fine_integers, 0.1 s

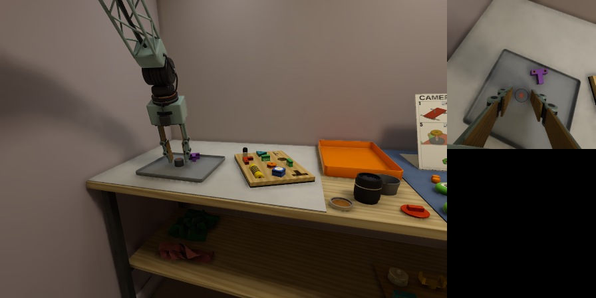R 1085 230 48, 30 8 -95, 25 -97 0, 54. Base. Camera 323 -232 327, 91 31 -29, 32 -95 -4
108512,23049,4844,-30423,-3887,-4813,5445,0,0,0

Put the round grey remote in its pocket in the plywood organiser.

108504,23044,4797,-30423,-3889,-4814,3341,2,-12,0
